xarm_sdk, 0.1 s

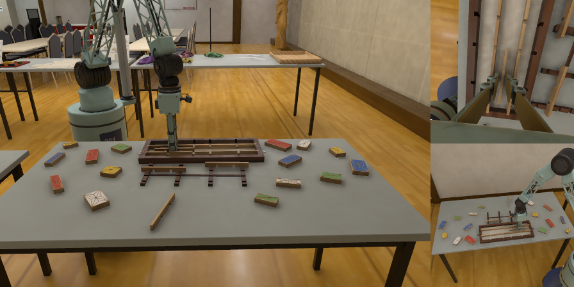R 644 28 36, 0 0 -100, 72 -69 0, 20. Base. Camera 1622 -699 585, -65 65 -41, 71 71 0
arm.set_servo_cartesian([643.6, 28.0, 35.6, -179.9, 0.2, 46.2])
arm.set_gripper_position(95)
base.move(0.0, 0.0, 0.0)

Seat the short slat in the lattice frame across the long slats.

arm.set_servo_cartesian([643.5, 28.2, 34.8, -179.9, 0.2, 46.2])
arm.set_gripper_position(0)
base.move(0.0, -0.1, 0.0)
